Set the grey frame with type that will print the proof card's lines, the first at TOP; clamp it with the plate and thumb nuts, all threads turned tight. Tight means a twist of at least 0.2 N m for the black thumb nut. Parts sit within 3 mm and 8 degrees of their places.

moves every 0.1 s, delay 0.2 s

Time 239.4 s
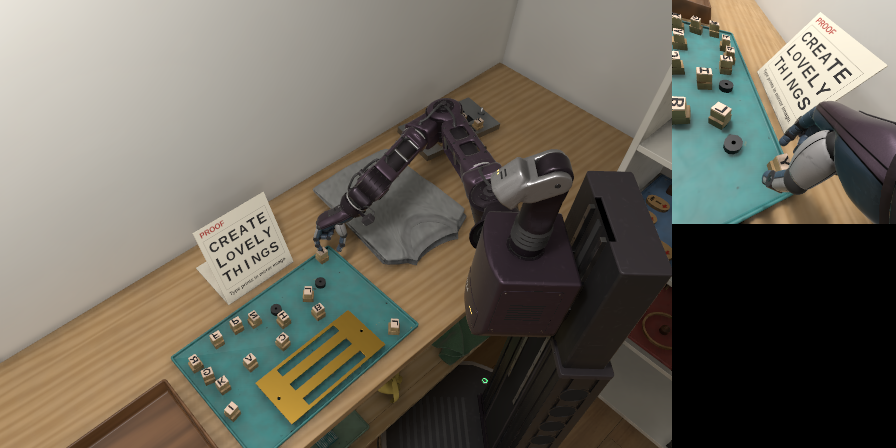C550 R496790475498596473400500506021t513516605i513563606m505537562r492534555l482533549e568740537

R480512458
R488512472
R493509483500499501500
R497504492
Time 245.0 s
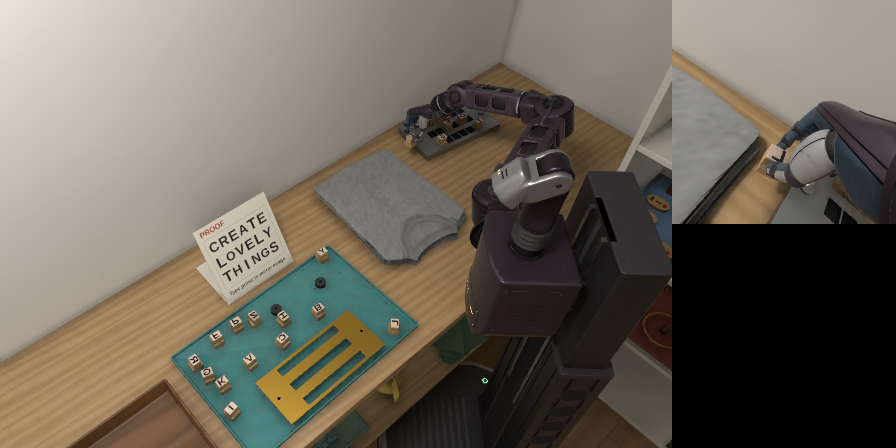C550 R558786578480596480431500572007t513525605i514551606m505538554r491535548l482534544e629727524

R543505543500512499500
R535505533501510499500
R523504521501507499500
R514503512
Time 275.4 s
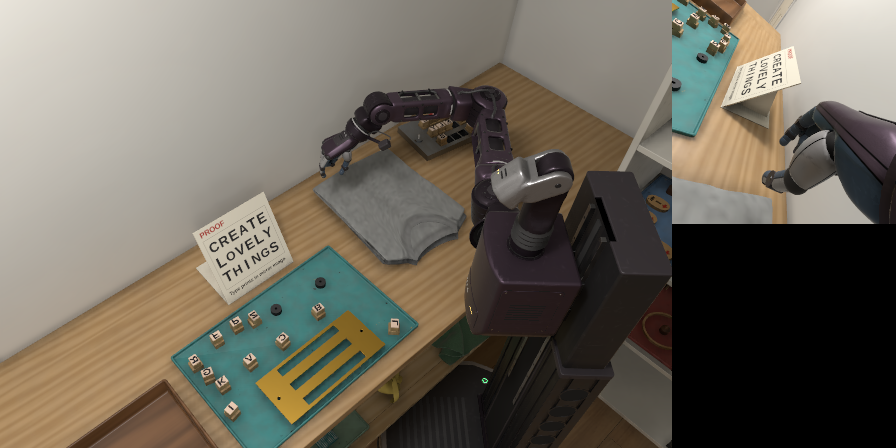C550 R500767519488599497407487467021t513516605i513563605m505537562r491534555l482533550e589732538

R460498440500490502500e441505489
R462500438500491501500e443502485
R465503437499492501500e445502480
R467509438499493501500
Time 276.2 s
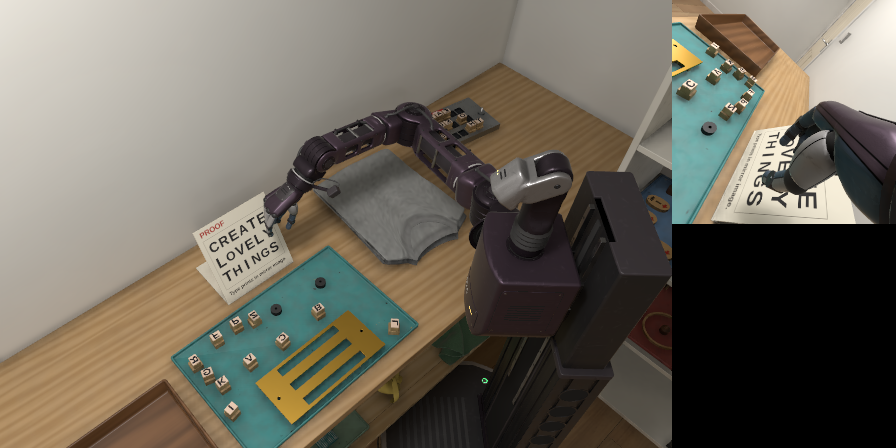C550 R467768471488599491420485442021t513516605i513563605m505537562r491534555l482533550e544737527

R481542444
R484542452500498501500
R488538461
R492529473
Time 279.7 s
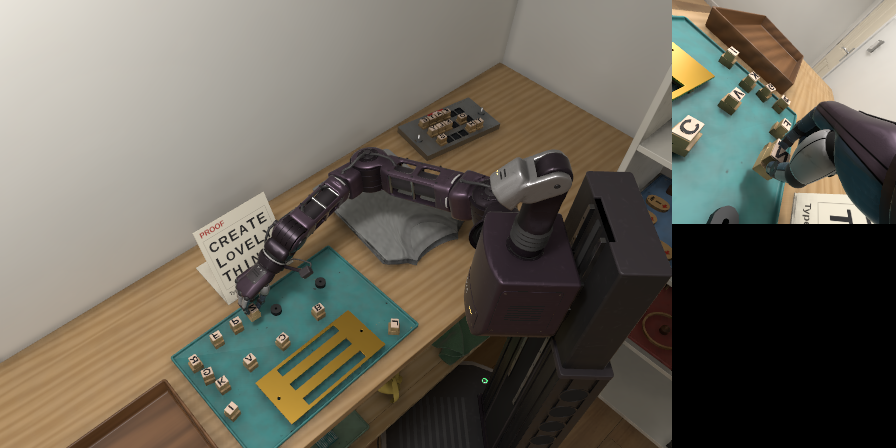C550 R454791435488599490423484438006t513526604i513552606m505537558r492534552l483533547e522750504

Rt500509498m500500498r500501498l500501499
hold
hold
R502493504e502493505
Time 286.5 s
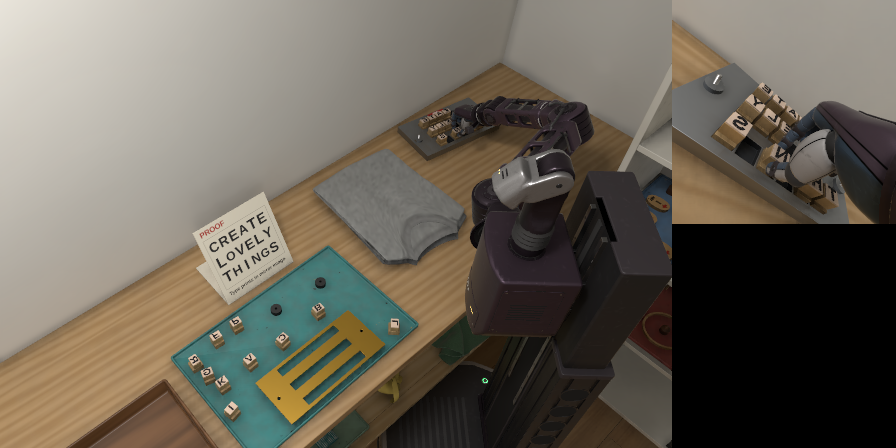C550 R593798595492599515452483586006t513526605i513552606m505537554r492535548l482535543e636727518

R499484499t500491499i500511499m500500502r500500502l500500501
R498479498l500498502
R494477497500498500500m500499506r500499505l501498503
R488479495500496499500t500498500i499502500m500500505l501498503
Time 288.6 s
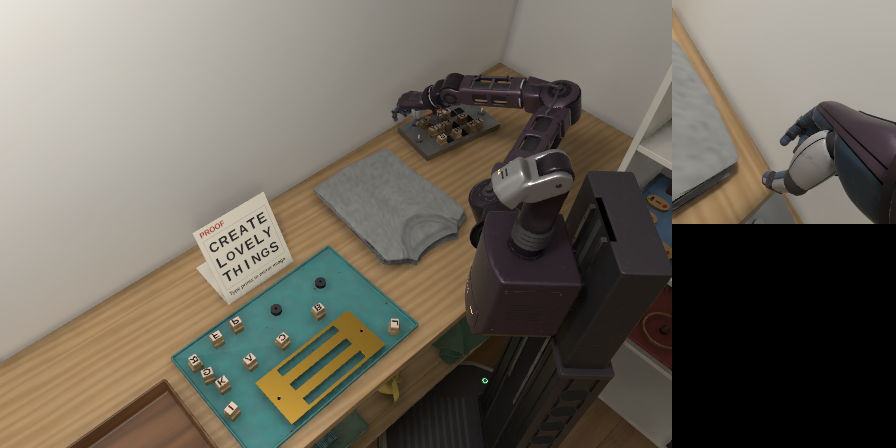C550 R549772574490598517413484546022t512515604i512563606m505536562r492533556l482532550e628716522

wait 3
R479491483501492499500
R460482467503484499500
R447477456504479499500
R447477455504479499500
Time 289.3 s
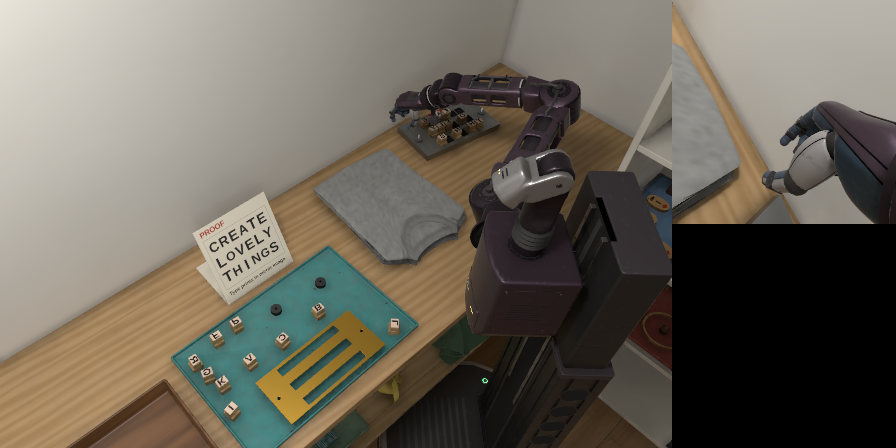C550 R545770570490598517410484540022t512515604i512563606m505536562r492533556l482532550e628716522

R447478454503479499500
R448479454503480499500
R447481454503481500500
R447482454503482500500
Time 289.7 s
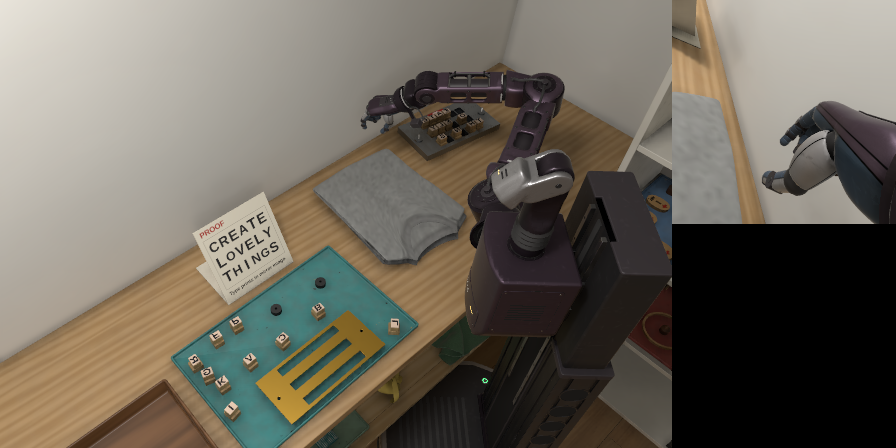C550 R524761554487597519402484513022t512515604i512563606m505536562r492533556l482532550e619715527

R447484452503482500500
R448485452503483500500
R448487452503484501500
R447489452503485501500
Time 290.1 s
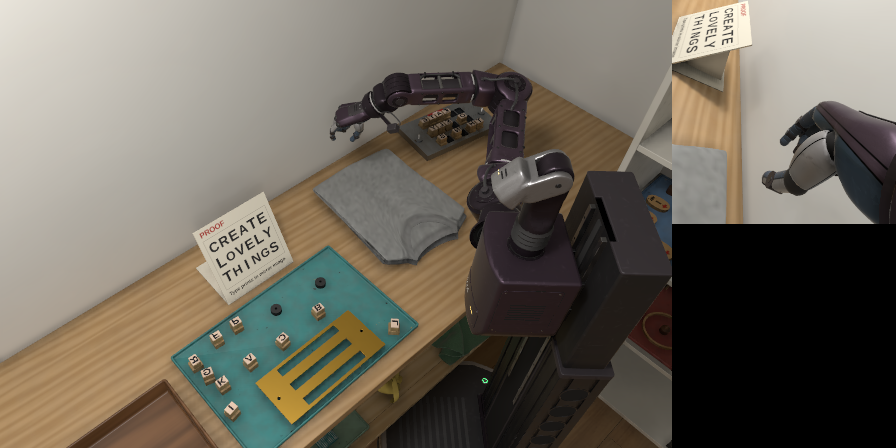C550 R504754536483597519402485488022t512515604i512563606m505536562r492533556l482532550e603719535

R447492450503486501500
R448494449502487501500e425534490
R449496448502488501500
R450497447502489502500e436512478
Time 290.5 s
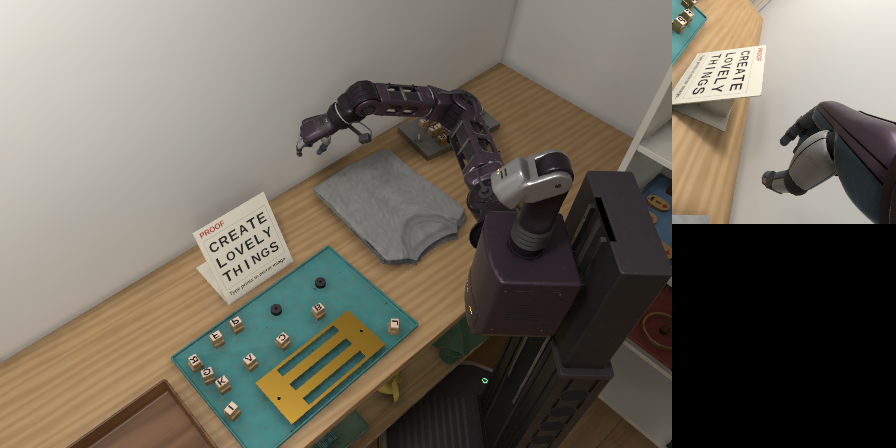C550 R483751518479596519406485469022t512515604i512563606m505536562r492533556l482532550e576734538

R452499445502489502500e442502475
R454500444502490502500e447497472
R457500442502491502500e449497468
R460501440501493501500e455495467
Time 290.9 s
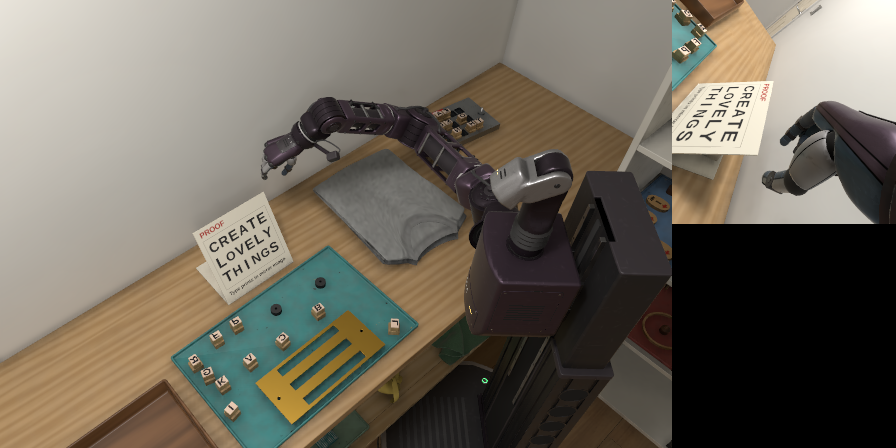C550 R466750501475595517411485456022t512515604i512563606m505536562r492533556l482532550e550740530

R463502438501493501500e459492465
R466502437501494501500
R469507436501495502500
R472513436501496502500
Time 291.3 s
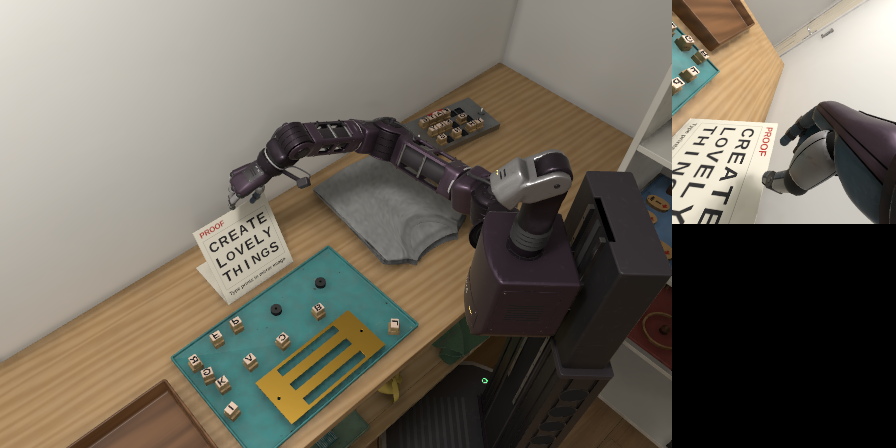C550 R447750475473595517417486445022t512515604i512563606m505536562r492533556l482532550e531738517

R475522437500496502500
R477528439500496501500
R480536440500497501500
R482539442500498501500
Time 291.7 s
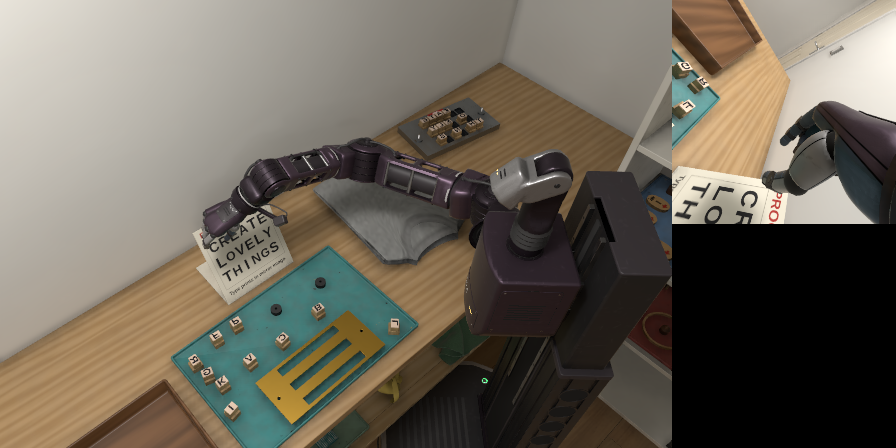C550 R436756451471594516421485441022t512515604i512563606m505536562r492533556l482532550e517738500

R485543445500498501500
R486546446500498501500
R488549449
R490551451
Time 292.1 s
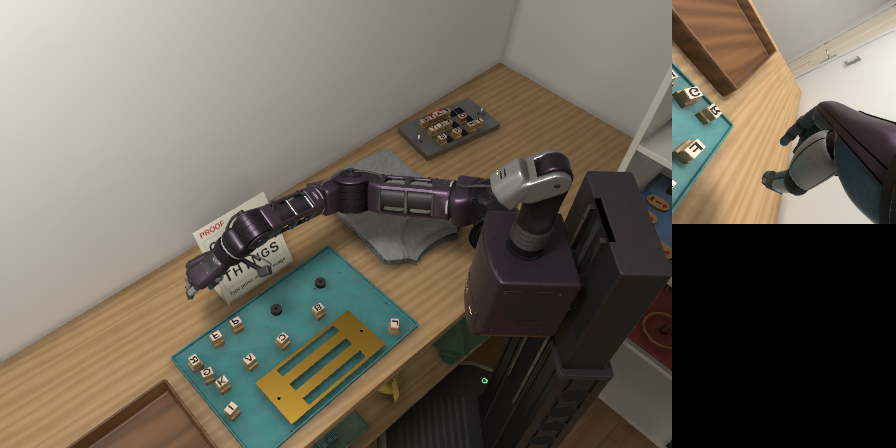C550 R429771429470594515423486438022t512515604i512563606m505536562r492533556l482532550e510744481

R493547459499499501500
R496539468
R498527480e502506475
R499517488500500501500e500500483
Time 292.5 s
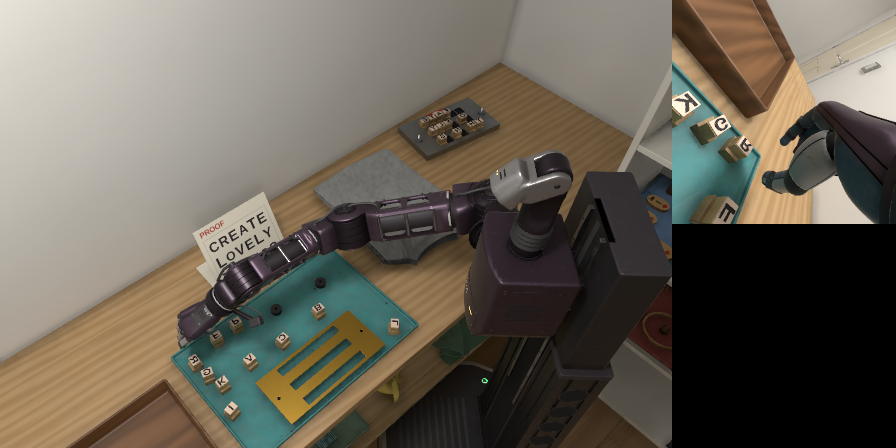C550 R425787413470594515424486437022t512515604i512563606m505536562r492533556l482532550e509751462

R499508495
hold
hold
R501500500
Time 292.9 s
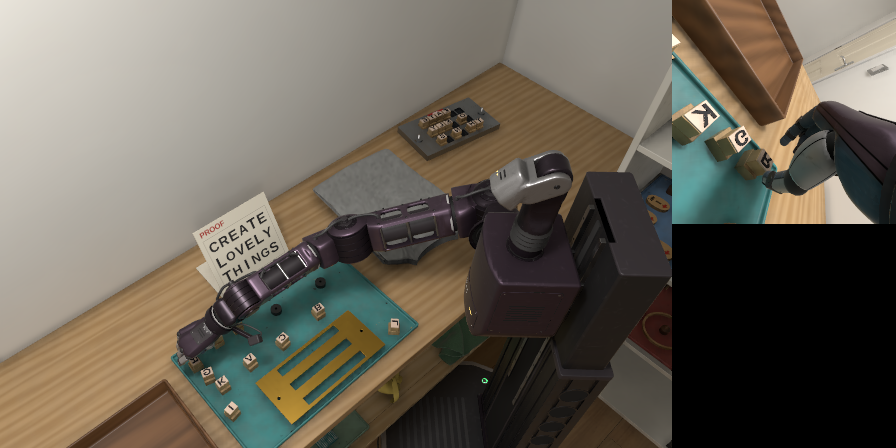C550 R424795407469594515424485436022t512515604i512563606m505536562r492533556l482532550e509752454

hold
hold
hold
R502499500
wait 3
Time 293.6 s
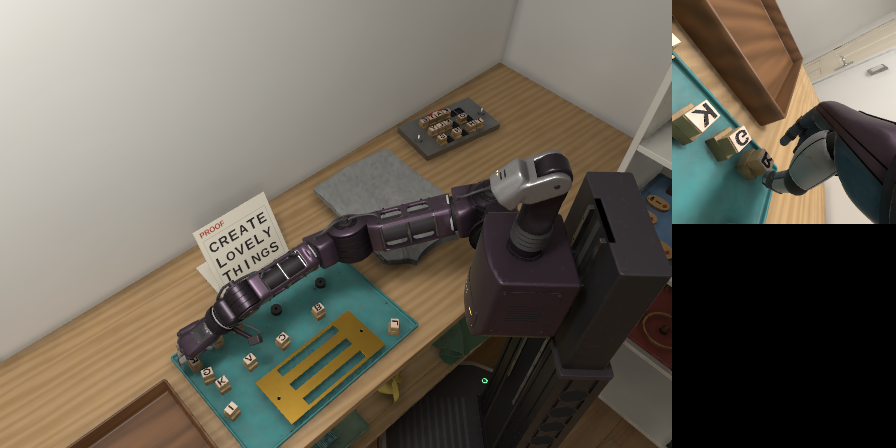C550 R424795407469594515424485436022t512515604i512563606m505536562r492533556l482532550e509752454

R502506500t500505500i500494500
R502512500e499502498
R501514500t500505500i500494500e500500497
R501510500t500504500i500494500e499499497
R501506499t500504500i500494500
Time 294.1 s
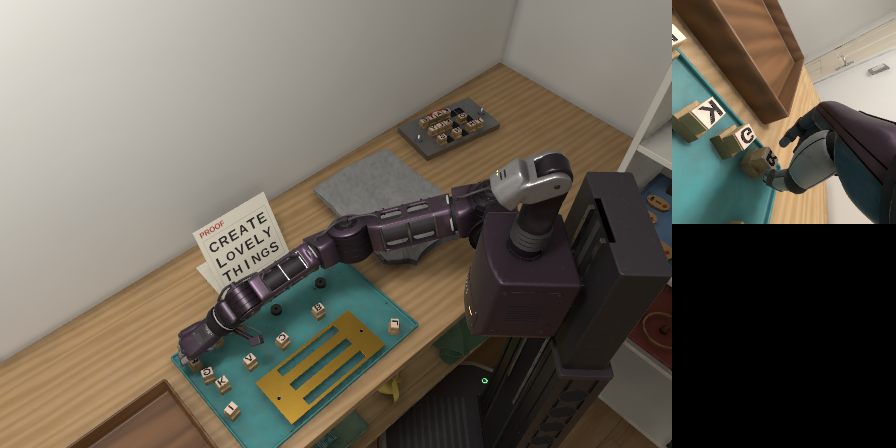C550 R424797407469594515424485436017t513519604i512559606m505536562r492533556l482532550e509753454

Rt500504500i501493500
Rt500504500i501493500
Rt500504500i501493500
R501499500t500503499i500495498l500501500
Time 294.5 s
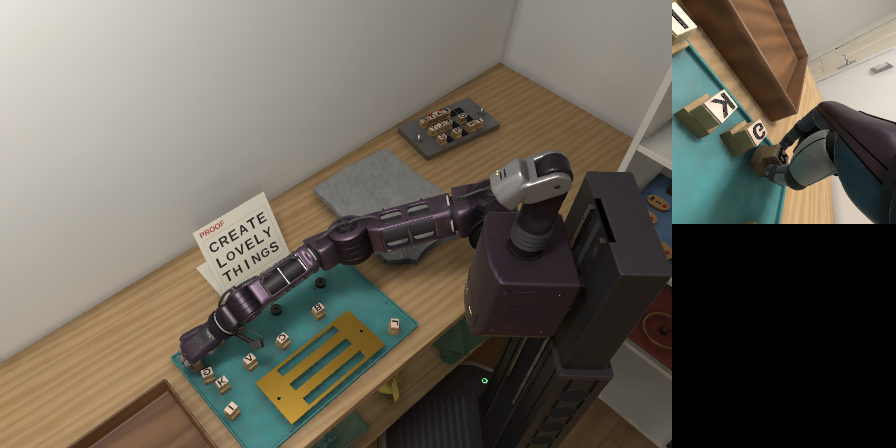C550 R424801407469594515424485436009t513523605i513553606m505537562r492533556l482532550e509753453

R501499500t501505498i501494497m500500498r500500498l500501499
R501495500m500500497l501500498
R501490500t501506498r500500497l501500498
R501482499m500500497l500500498
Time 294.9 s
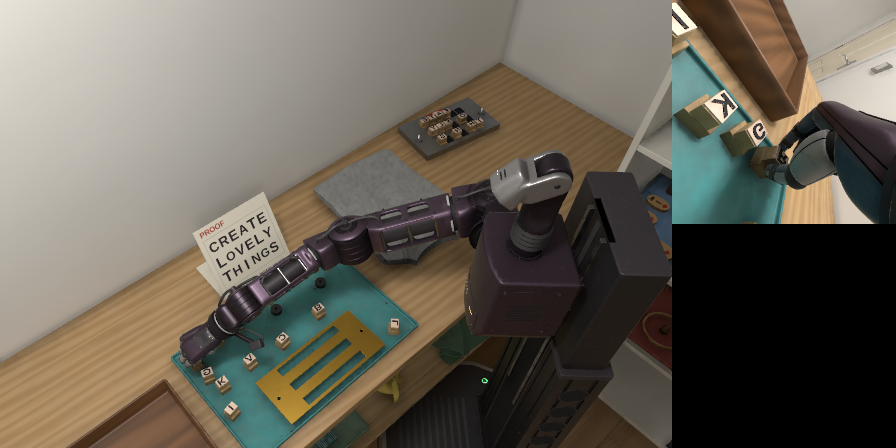C550 R424800407469594515424485436008t513523605i513550606m505537562r492533555l482533549e509753453

R501477499
R501476499t500505499m500500497r500501498l500501499
R502479500
R505485503500498499500
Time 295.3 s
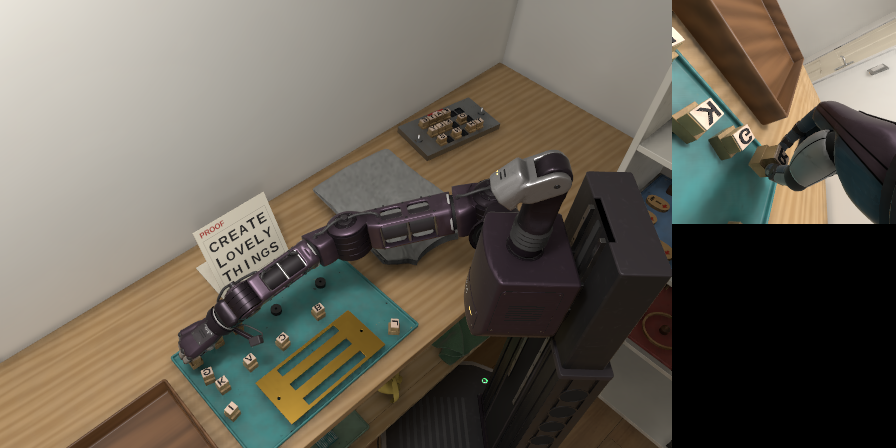C550 R424795407469594515424485436008t513523604i513550605m505537558r492533552l482533547e509750455

R509489506500495499500
R517494513500490500500
R527498520500485500500
R538501529500479500500e509506565
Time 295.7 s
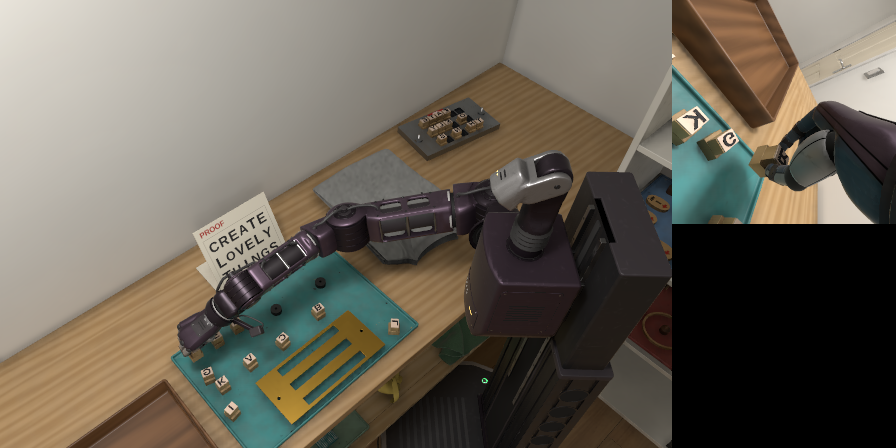C550 R426788408469594514426485434008t513523604i513550605m505537556r492534551l482534546e508748460

R547502534500475499500e516504570
R552502536500472499500e521502568
R554502534500471499500
R554502533500470499500
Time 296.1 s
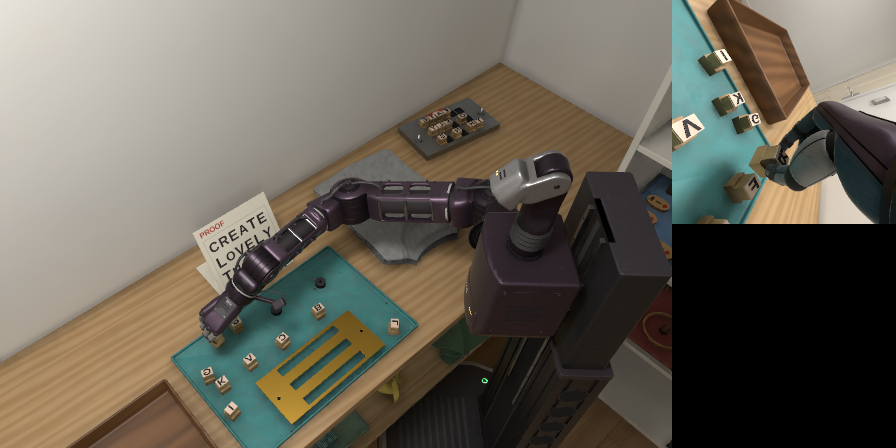C550 R438788417466594506445485418008t513523604i513550605m505537556r492534551l482534546e511750482

R554502531500470499500
R555502531500470499500
R555501529499470498500
R556501528499470498500
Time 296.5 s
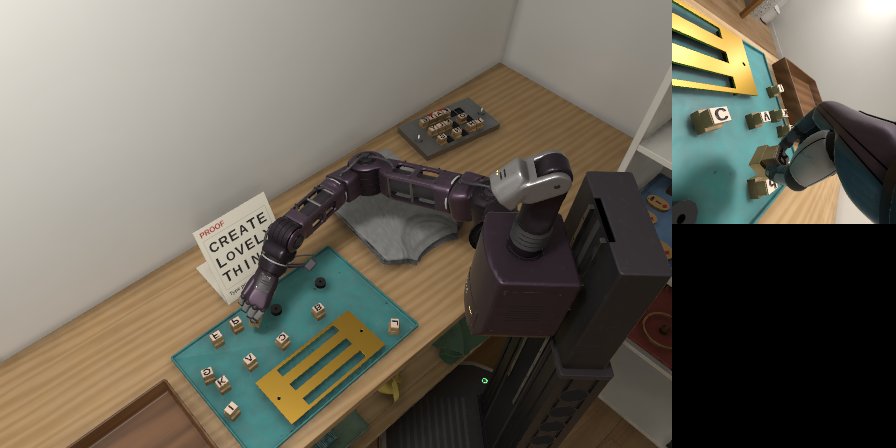C550 R459789430466594493480485403008t513523604i513550605m505537556r492534551l482534546e522751504

R556501526500470499500
R557502525500470499500
R555501523500471499500e525499521
R548501519500474499500e520494517
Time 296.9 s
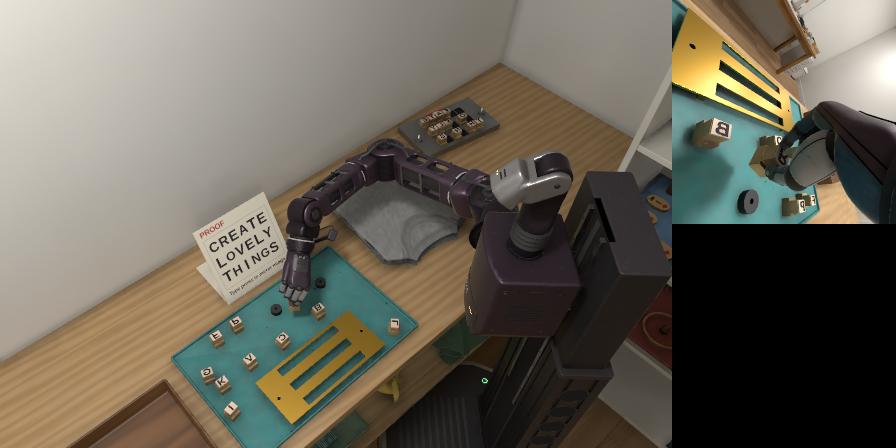C550 R478789439471594482513485402008t513523604i513550605m505537556r492534551l482534546e534753517

R539501514500479499500e514493512
R527501509500485499500t501506499i500496499r499501499l500500499e509494508
R517502505500491499500e506500504
R509507502500495499500e503503501
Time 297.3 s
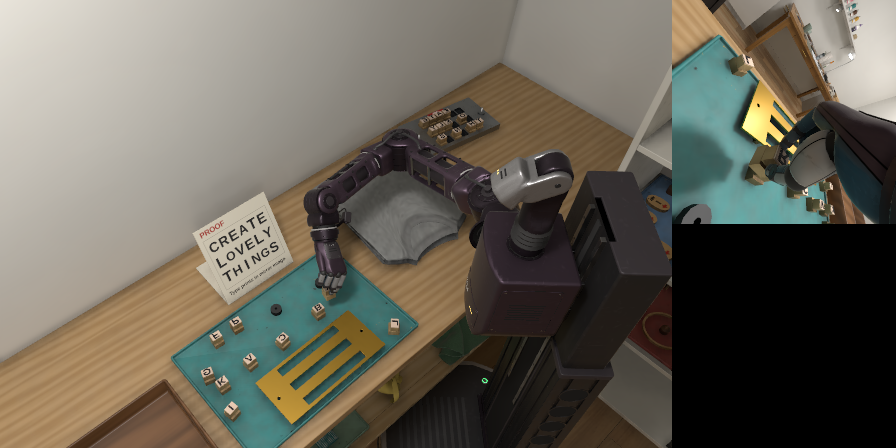C550 R498789448478594473547485413008t513523604i513550605m505537556r492534551l482534546e542751524

R504514500
R501519499
R500519499
R500516499
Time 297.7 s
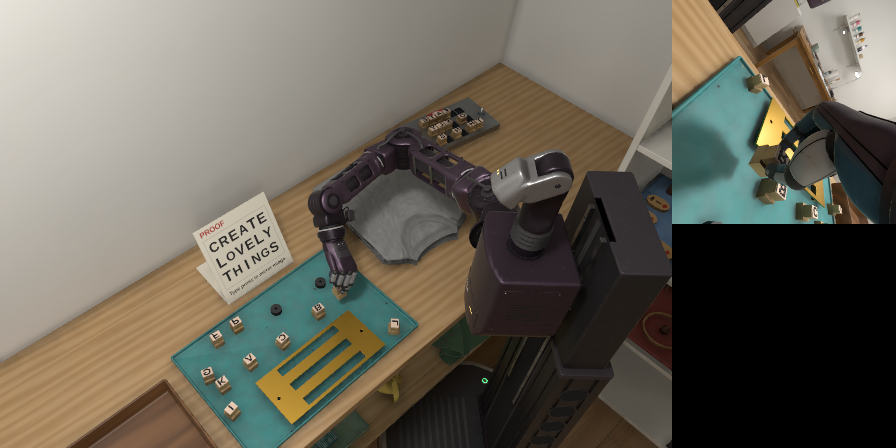C550 R504792450483594470557485419007t513524604i513551605m505537556r491535550l482534545e544752525

R501512499
R501508499
R501506499
R500503499
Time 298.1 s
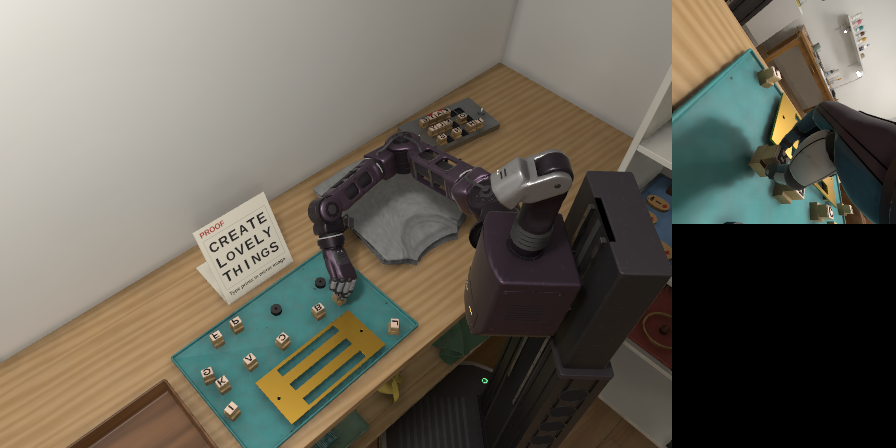C550 R504798450483594470557484419007t513524604i513551605m505537556r491535550l482534545e544755524

hold
hold
Rt500504499i500496499
R501498499t500501500i500499500
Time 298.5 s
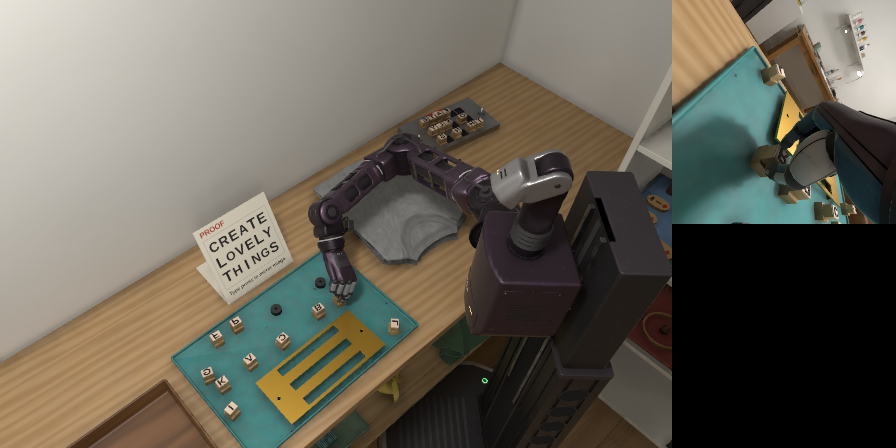C550 R504800449483594470556485419007t513524604i513551605m505537556r491535550l482534545e544755524

R501494499t500499500i500501500
R500490500t500497500i500503500
R500484500t500495500i500505500
R500480499t500491500i500511500m500500502r500500502l500500501
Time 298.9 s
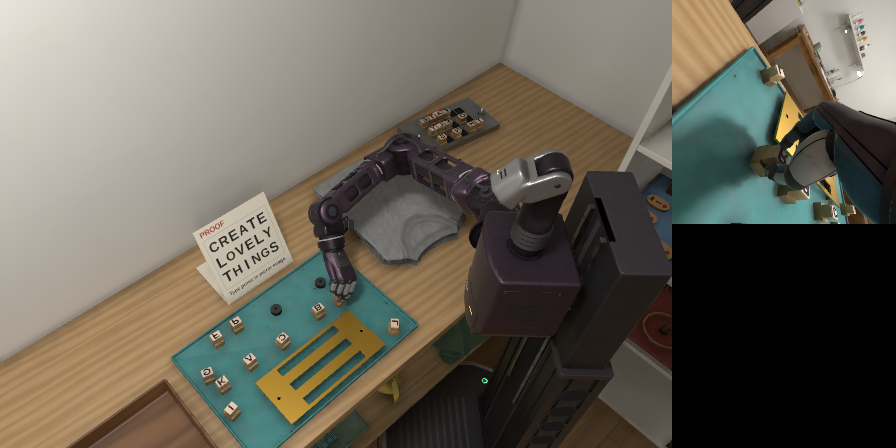C550 R504800449483594470557485419009t513523604i513552606m505537556r491535550l482534545e544755524

R499480498501502500500t500495500m500499503l500499502
R497483497501506499500m500499503r500500503l501499503
R492490496502511498500m500500504
R487495494502517497500r500500502l501499502
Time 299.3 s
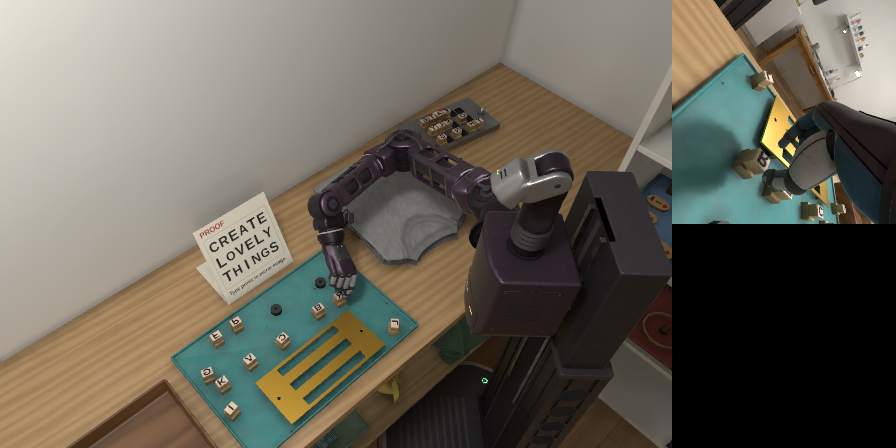C550 R504793449482594471556485418020t513516604i513561606m505536558r491535551l482534546e544753524

R481499491503523497500l500500502e496494499
R478499490503529496500e495491499
R476498489503532495500r500499501e493493497
R476498488502532494500e491495495
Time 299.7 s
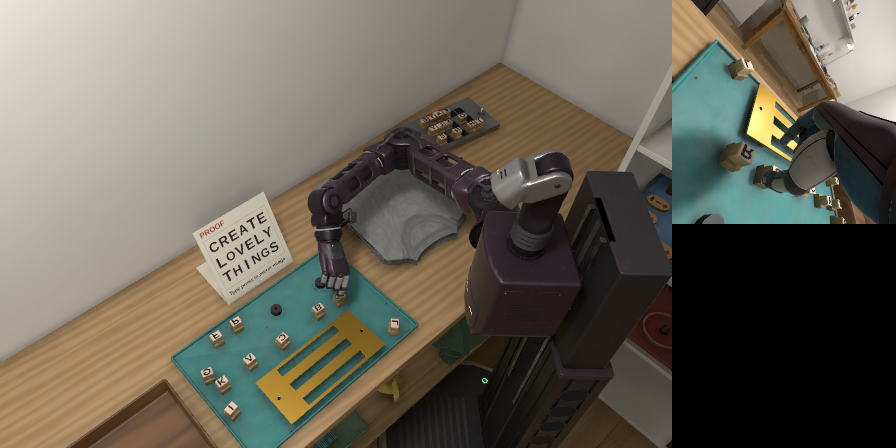C550 R499790448481595477537486408021t513516604i513563606m505536562r491535554l482532549e543751524

R475498488502532494500
R475498488501532494500
R475498487500533494500
R476499487500533494500
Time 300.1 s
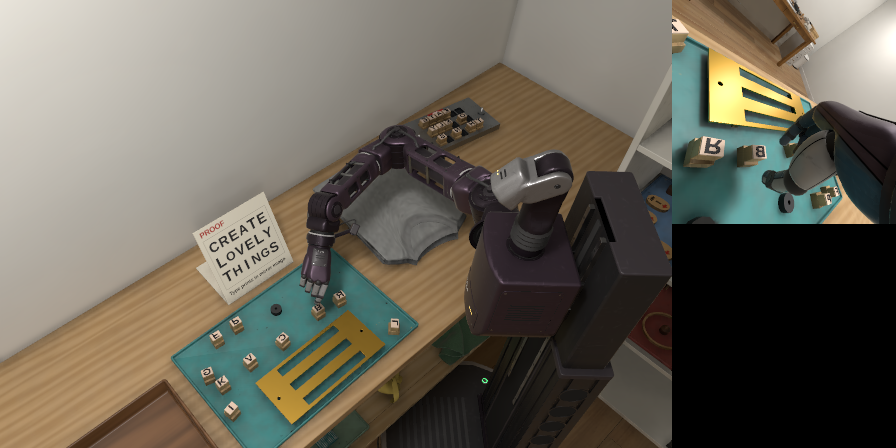C550 R490790445481597488501487401021t513516604i513563606m505536562r491534555l482533550e539748522

R476498487499533494500
R476499486499533494500
R476499486498533494500
R477500486497532495500
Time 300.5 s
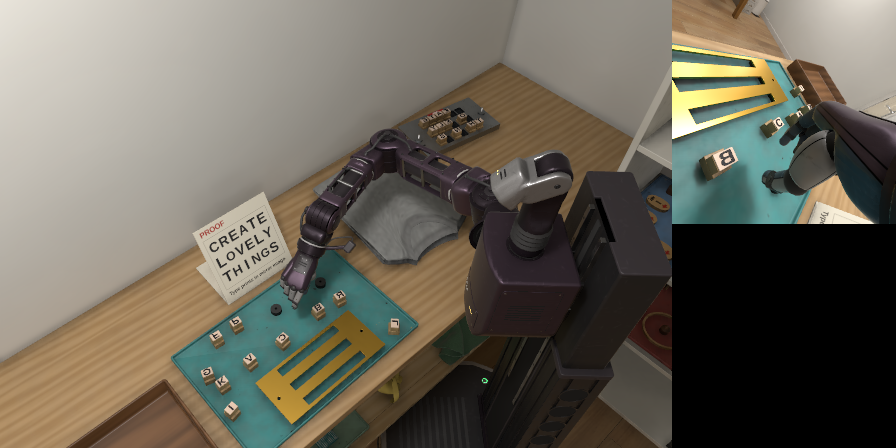C550 R481790441486599495458490410021t513516604i513563606m505536562r491534555l482533550e533748517

R478500486497532495500
R478500485496533495500
R478499484496533496500
R479500484495533497500e482504471
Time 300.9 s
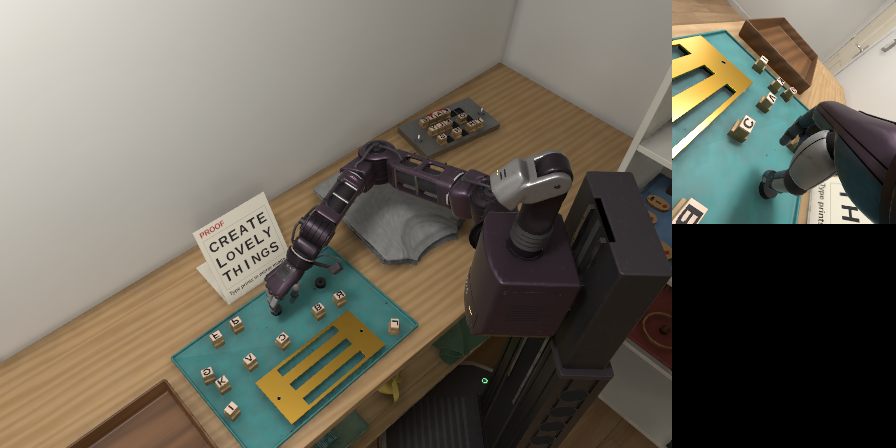C550 R471790435494600496420492440021t513516604i513563606m505536562r491534555l482533550e526750509

R481500483495533497500e481494471
R482500483494533498500e480483470
R483499482494532498500e480477468
R484499481494532499500e481477464
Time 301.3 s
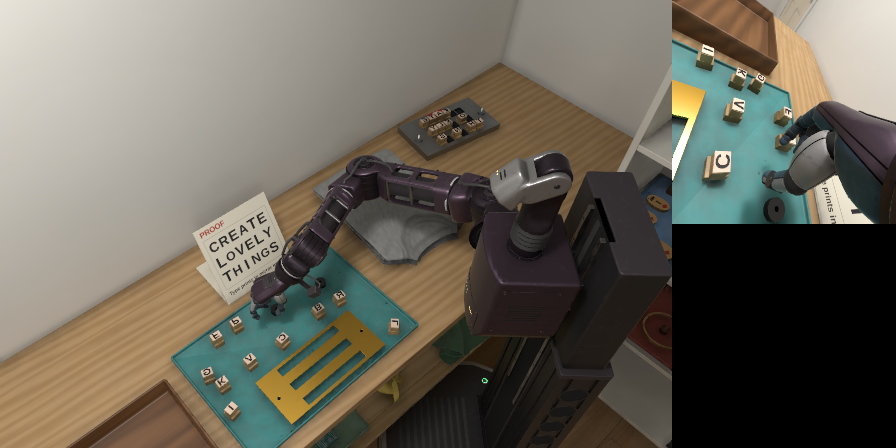C550 R462790429497600491402495480021t513516604i513563606m505536562r491534555l482533550e519751498

R486499480494532500500e483476462
R488499478494533501500e485476458
R491501477493533501500e487478454
R494503475493532502500
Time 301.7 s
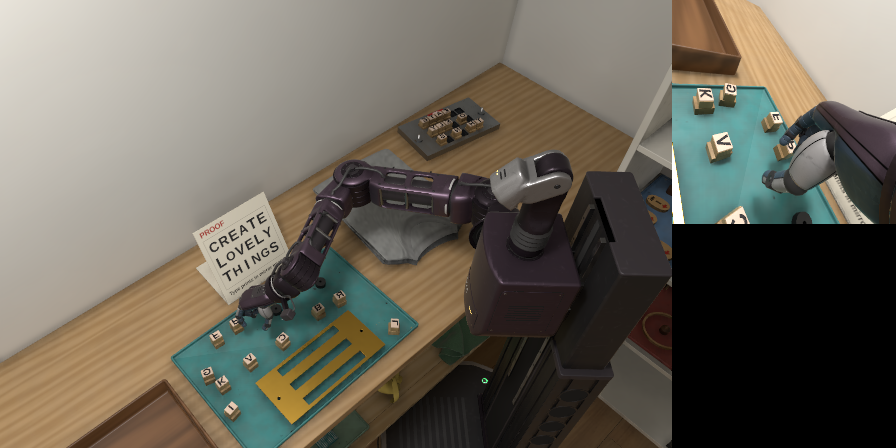C550 R456790422494599484403497523021t513516604i513563606m505536562r491534555l482533550e511743485

R500507476495527502500e494482455
R504511478496522502500
R506512484498514502500
R506511490499508501500
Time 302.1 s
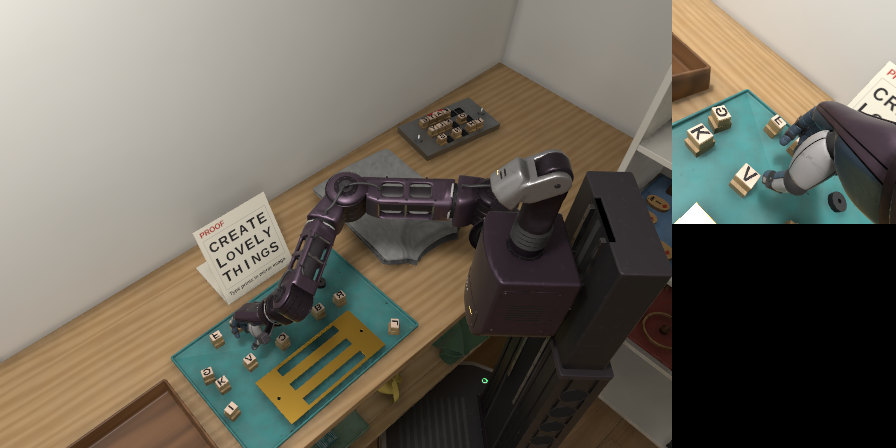C550 R452791413485597480421500561021t513516604i513563606m505536562r491534555l482533550e507736468

R504506496e500496491
R502502498e500497497
Re500498500
R502500499500500500500
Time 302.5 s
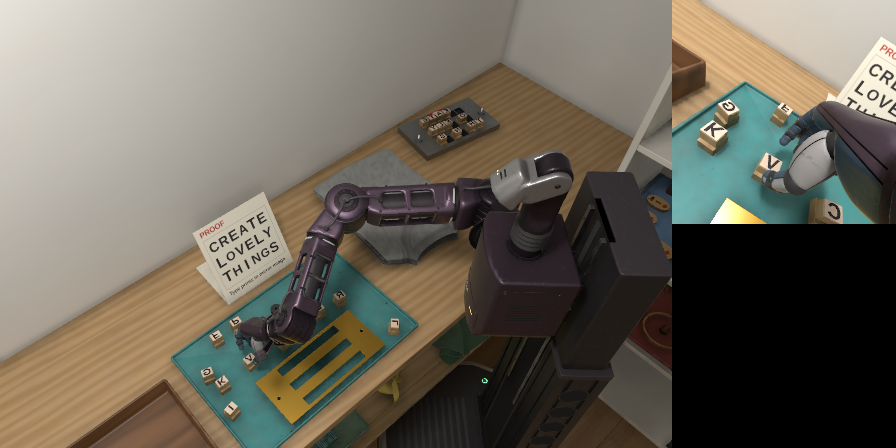C550 R454795409481596481430500571021t513516604i513563606m505536562r491534555l482533550e507734460

hold
hold
R501506499t500505500i500494500e500498497
R501512499499500500500
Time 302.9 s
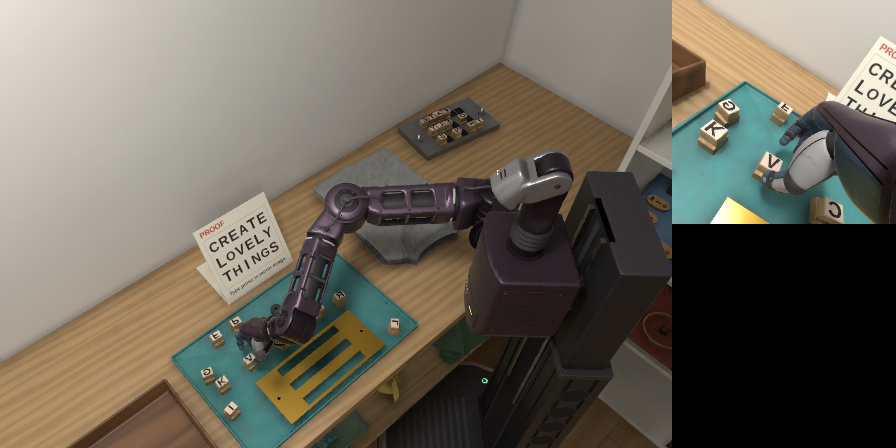C550 R454795409480596481430500571021t513516604i513563606m505536562r491534555l482533550e507734459

R501513499i500494500
R501510499t500504500i500494500
Ri500494500
Rt500504500i500494500
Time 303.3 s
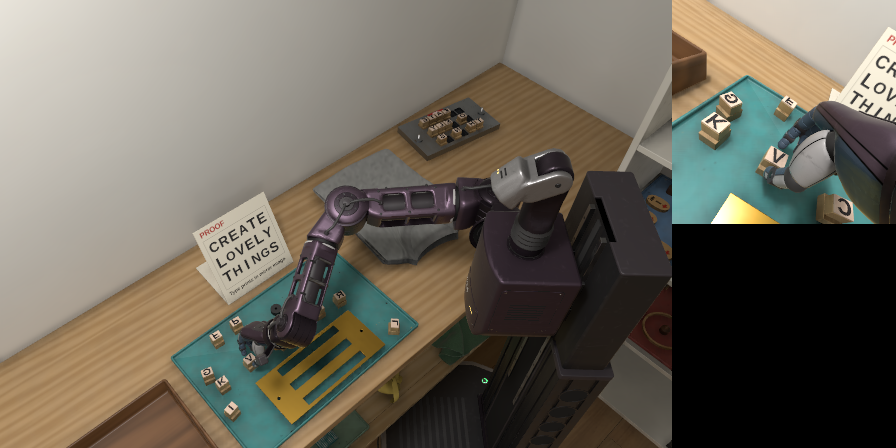C550 R454799408481596480430501571014t513521604i513557606m506536562r491534555l482533550e507734458

R501500500t499504500i500494500
Rt500504500i501493500
Rt500502499i501495498
R501499499t500507498i501492497m500500498r500500498l500500498
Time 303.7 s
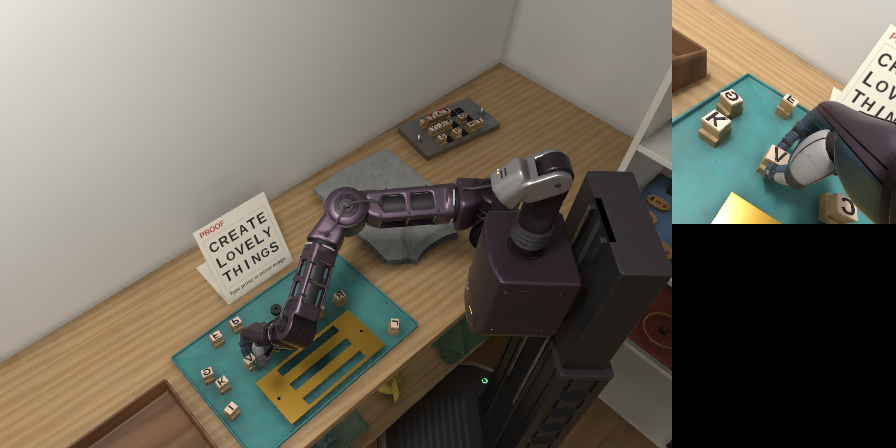C550 R454800408480596480430501571008t513524605i513552606m506536562r491534555l482533550e507735458

R501495499m500500497l501500498
R501490499t501510498i501492498r500500498
R501483500m500500497r500500498l501500498
R501477500m500500497r500500498
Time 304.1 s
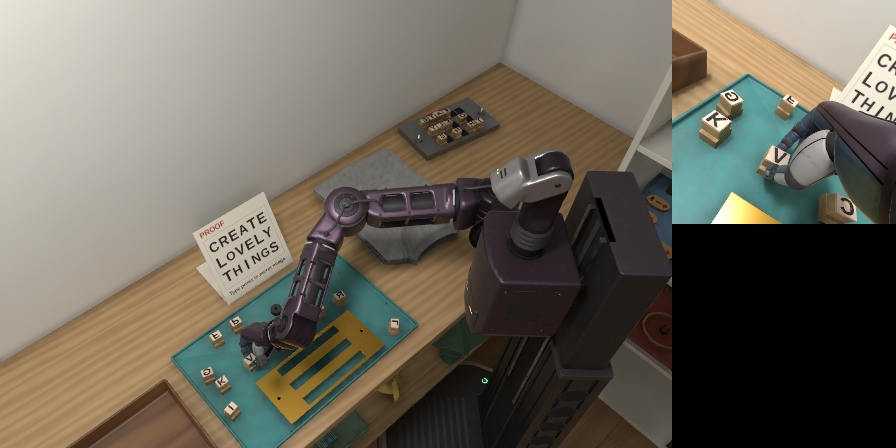C550 R454799408481596480430501571007t512523604i513550606m506537560r491534553l482533548e507735458

R501474499e504456490
R501476499t501508498i502491497m500500497r500500498l500500498
R500482500
hold
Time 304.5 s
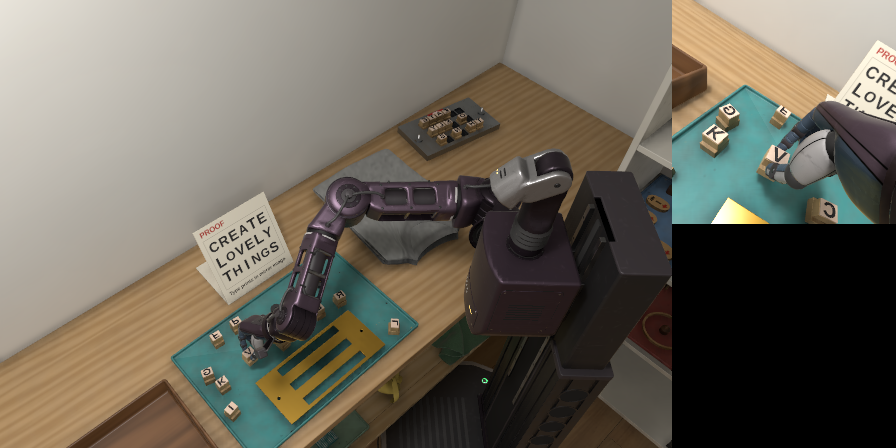C550 R454791408480596480429501571007t513524604i513550606m506537557r492534551l483533547e507728458

Ri501491497m500501499r500501498l500501499
hold
hold
R502493504e501491501
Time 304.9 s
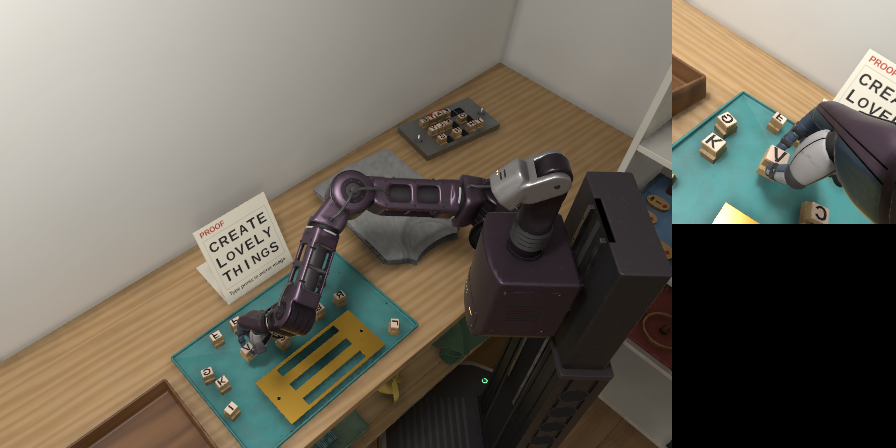C550 R454788408481596480430501571007t513524605i514550606m506537555r492534549l482533545e508721457

R502487511e503481506
R502483523500501500500e505476518
R504482534
R506479549
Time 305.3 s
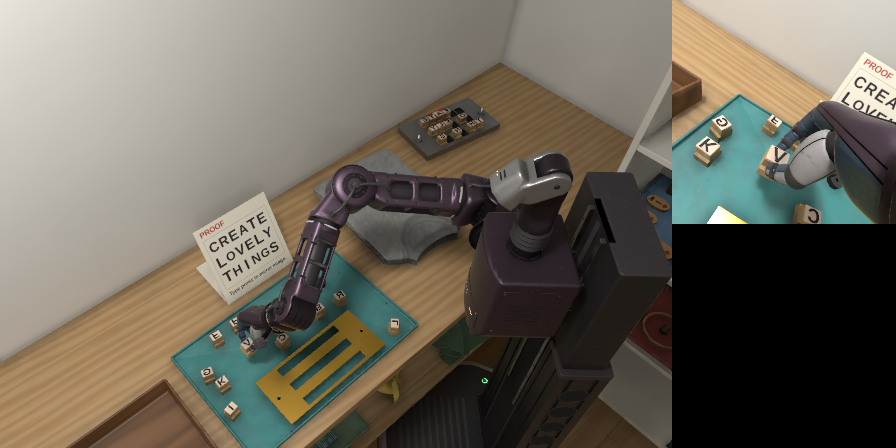C550 R454786411480596480430501571007t513524605i513550606m506538554r492535549l482534545e508718458

R508475560
R511474565e519477559
R513474566e525478560
R516476566e530482559
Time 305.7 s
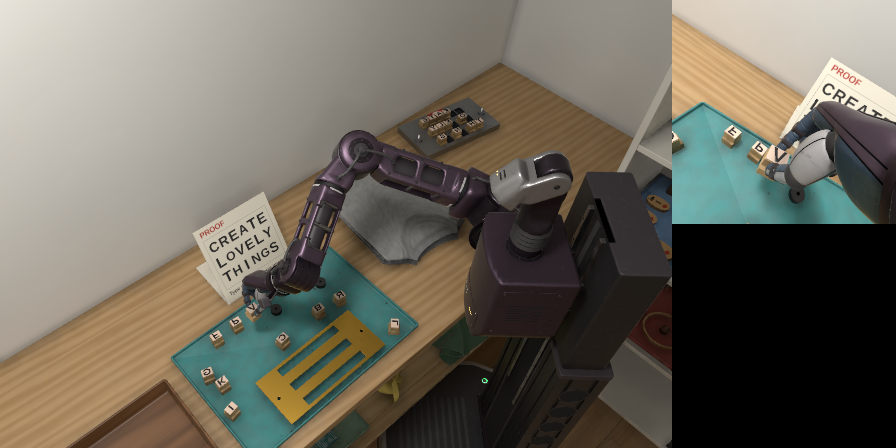C550 R456777431480596480430501572007t513524605i513550606m506538554r492535549l482534545e512710474

R518479566501501500500e534489559
R520482567e539494558
R522485567e543503558
R525489566500501499500
